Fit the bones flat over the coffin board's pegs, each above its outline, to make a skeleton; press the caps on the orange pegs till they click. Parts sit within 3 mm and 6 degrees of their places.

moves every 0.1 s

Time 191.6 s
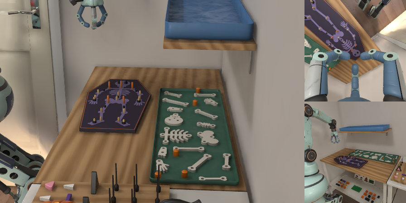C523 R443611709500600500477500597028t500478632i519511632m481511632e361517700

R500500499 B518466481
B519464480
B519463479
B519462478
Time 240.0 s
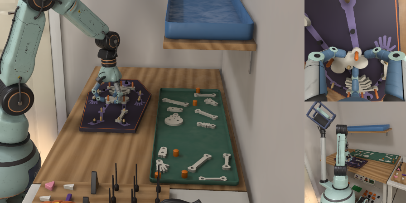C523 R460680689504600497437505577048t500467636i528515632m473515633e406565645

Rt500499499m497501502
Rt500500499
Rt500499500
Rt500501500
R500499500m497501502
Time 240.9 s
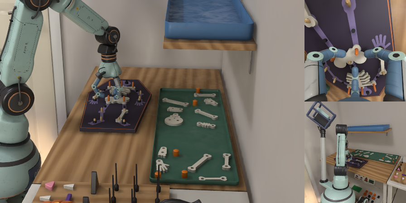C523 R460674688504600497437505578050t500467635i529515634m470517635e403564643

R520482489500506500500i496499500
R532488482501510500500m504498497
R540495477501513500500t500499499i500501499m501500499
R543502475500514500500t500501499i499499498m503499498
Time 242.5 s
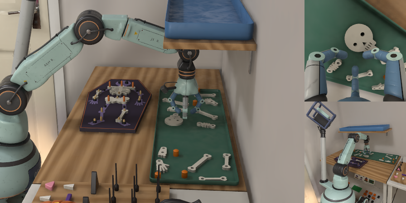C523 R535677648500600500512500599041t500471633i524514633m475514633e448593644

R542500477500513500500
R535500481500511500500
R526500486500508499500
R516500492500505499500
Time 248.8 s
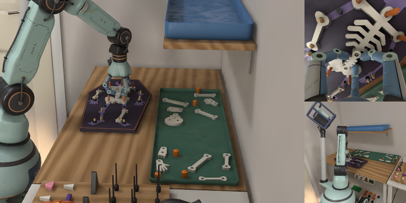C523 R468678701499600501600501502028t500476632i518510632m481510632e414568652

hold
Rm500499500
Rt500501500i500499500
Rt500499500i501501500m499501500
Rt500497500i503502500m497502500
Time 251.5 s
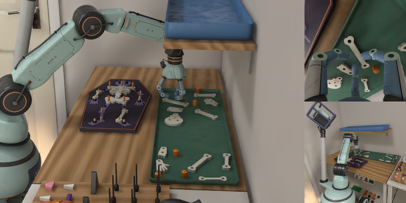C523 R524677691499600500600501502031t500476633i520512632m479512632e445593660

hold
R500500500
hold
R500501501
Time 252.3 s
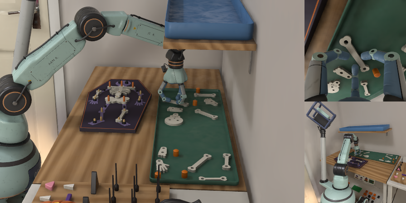C523 R524681691501600500600499501031t500476633i521512632m479512632e446594661

R500510500
R500506500
hold
R500503500t500505500i496498500m504498500
hold
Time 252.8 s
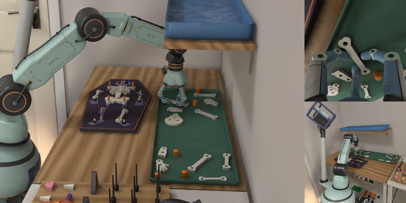C523 R524683691501600500600499501030t500478632i520511632m480511632e447595661

Ri496498500
Rt500503501i496498501m504498501
Ri496498501
Rt500500501i501500500m504498500
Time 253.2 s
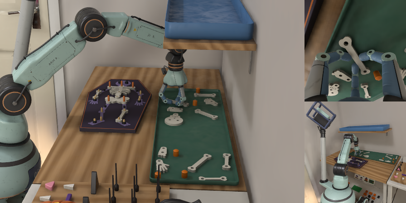C523 R524683691501600500600499501020t500483633i516509633m484509633e447595661

Rt500497500i501501500m505498500
Rm505498500
Rt500499500i499500500m501500500
Rt500502500i497499499m500500499
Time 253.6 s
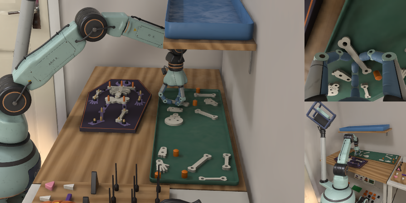C523 R524683691501600500600499501019t500481632i517509632m488507632e447595661

hold
hold
hold
R500498500
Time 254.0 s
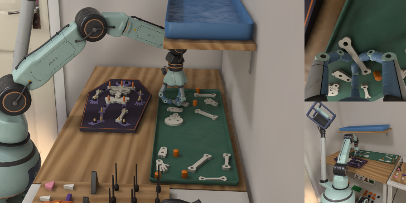C523 R524684691501600500600499501018t500483632i516510632m487507632e447595661

R500493500
R499486500
R496483499500502500500
R484485494500509500500
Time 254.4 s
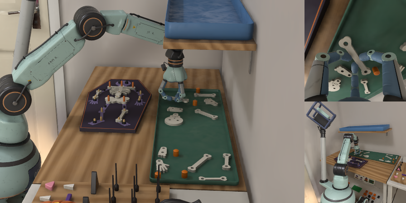C523 R524679690501600500600499500018t500482632i516510632m486507632e445593660

R470489489500517500500
R460493486500523500500
R455496484500525501500
R454495483500525501500
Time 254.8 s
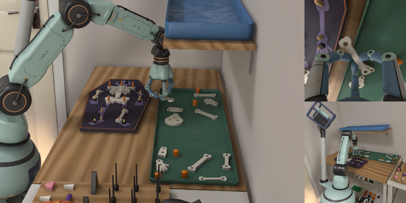C523 R510676686501600500596499474018t500482632i516510632m486507632e433580654

R454492483500526501500
R454491484500526500500
R455491485500525501500
R457491485500524501500
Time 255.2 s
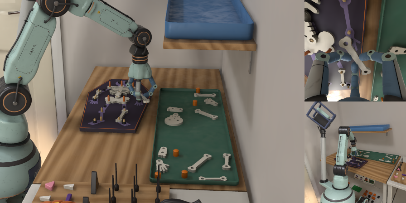C523 R487672677501600500576499435018t500482632i516510632m486507632e416569647

R461494486500523501500
R469499489499518501500
R480503493499511501500
R491503497500505501500
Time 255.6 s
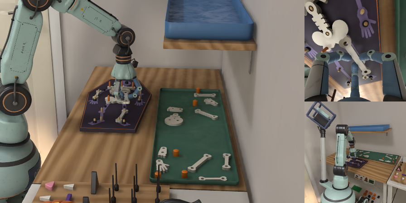C523 R473671672501600500556499417018t500482632i516510632m486507632e404564642

R498501499
hold
R500500500
hold
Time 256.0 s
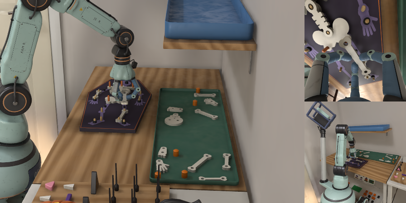C523 R473671672500600500555500417018t500482632i516510632m486507632e404564642

R499501501501499499500
R499502501502499499500
R499502500502499499500
R500503500
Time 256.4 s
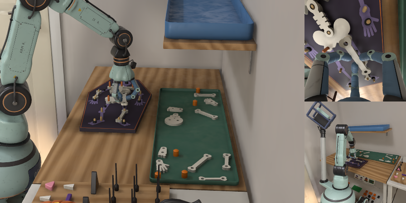C523 R472672672502600502556501417018t500482632i516510632m486507632e403564642

R500506500
R500508501
R500509500
R500509500
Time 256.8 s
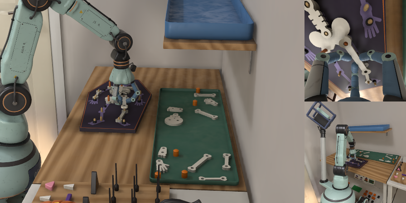C523 R472676672502600502556501417018t500482632i516510632m486507632e405565642

R500509500
R500508500
hold
hold
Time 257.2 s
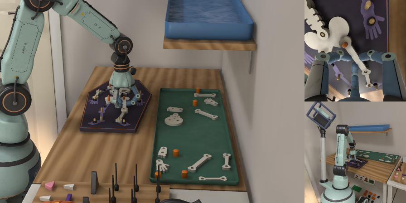C523 R472678672502600502556501417018t500482632i516510632m486507632e407565643

R500500500
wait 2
Rt500499500i500499500m499501500
Rt500497500i502501500m496503501
Rt500495500i503502500m494504501
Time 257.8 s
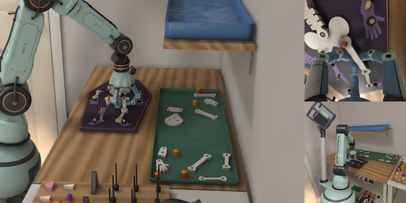C523 R472678672502600502556501417022t500481632i517510632m484508632e407565643

Ri503502500m495504501
hold
hold
hold
hold
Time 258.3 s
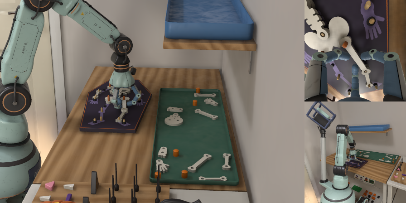C523 R472678672502600502556501417030t500477632i520512633m480511633e407565643

R500496500
R501491500
R502486500
R506485499500498500500t500501500i499499500m501500499
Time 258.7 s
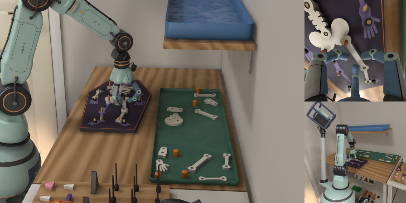C523 R473674672502600502557501418030t500477632i520512633m480511633e405565642

R521490497500494500500
R537499494500491500500m501500500
R545508493499489500500
R547512493499488499500
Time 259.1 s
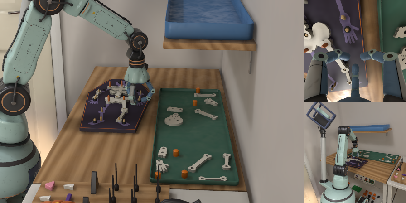C523 R489674670501600502568501427028t500478632i519511633m481511633e414568645

R549511492499487499500
R549508492499487499500
R550504492500487499500
R550501492500487499500
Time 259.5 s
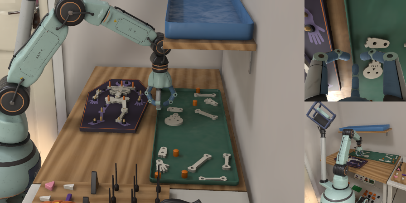C523 R509677667501600502580500440028t500478632i519511633m481511633e431578648

R550500492499487499500
R550500492499487499500
R549501492499488499500
R549501492499488499500
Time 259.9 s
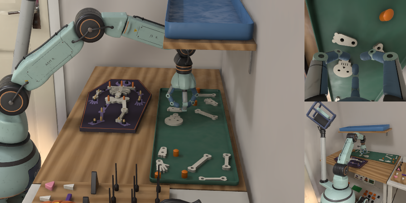C523 R533677663501600501591499458028t500478632i519511633m481511633e447592649

R548500493500487499500
R544500493500489499500
R534500495499492499500
R523500497499494499500
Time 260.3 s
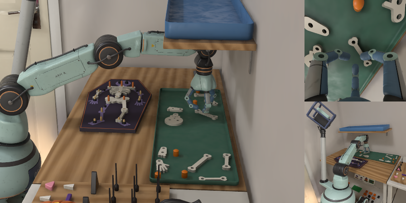C523 R549677661501600500596499472028t500478632i519511633m481511633e462616651

R511499499500497499500
hold
hold
hold
